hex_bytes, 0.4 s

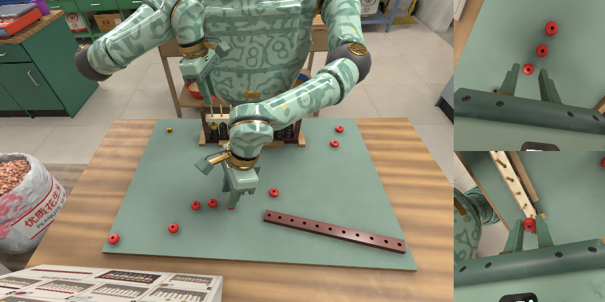R -74 380 567, 16 99 -5, -34 0 -94, 22. L -32 496 322, -26 96 -7, -26 0 96, 35. Base. Camera 563, -6 73 69, 100 8 0

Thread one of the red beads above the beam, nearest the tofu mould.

7B7800987800800800FF67A07FC92E800800800AE8800800800
